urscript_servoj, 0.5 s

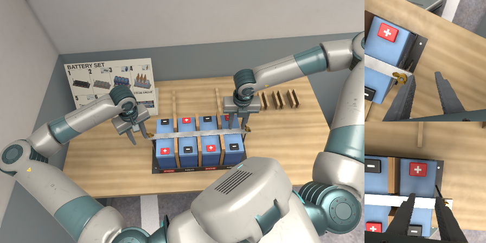R joints 118 39 -121 126 -79 68 94, 479 -181 201, -1 0 -100, -25 -97 1, 40. L joints 90 47 -86 119 92 -94 -86, 524 221 199, -1 0 -100, -37 93 0, 40. Torso joints 679. Base. Camera -12 106 1072, 54 -7 -84, -22 -97 -6
servoj([2.0510, 0.6728, -2.1041, 2.2028, -1.3818, 1.1876, 1.6463]) # right
rq_move(175) # right
servoj([1.5697, 0.8140, -1.4964, 2.0713, 1.6073, -1.6400, -1.4989]) # left
rq_move(175) # left
set_torso([0.679])
set_base([0.000, 0.000, 0.0000])

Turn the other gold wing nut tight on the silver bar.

servoj([2.0714, 0.7676, -2.1298, 2.2405, -1.4020, 1.2051, 1.4642]) # right
servoj([1.5819, 0.7323, -1.5137, 2.0275, 1.6006, -1.6280, -1.3321]) # left
set_base([0.000, 0.000, 0.0002])
